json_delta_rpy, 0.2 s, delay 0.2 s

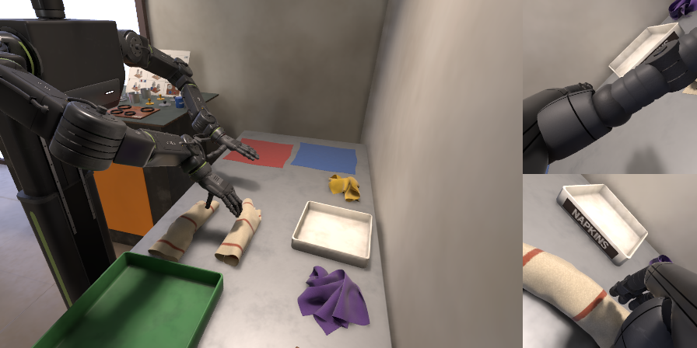R 480 5 891, 3 0 -100, 100 3 3, 81, tips 13 -10 104, 17 87 105, 3 88 105, -11 88 103, -23 87 86. L 426 280 892, 31 -6 -95, -94 16 -31, 81, tips 102 -1 26, 23 -121 81, 4 -129 85, -14 -120 84, -32 -103 72. Base. Camera 755 -643 1383, -22 85 -48, 97 26 3

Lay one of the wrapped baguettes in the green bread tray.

{"right": {"position": {"x": 15.4, "y": 2.3, "z": -2.0}, "rotation": {"roll": 0.3, "pitch": -0.9, "yaw": -0.1}}}
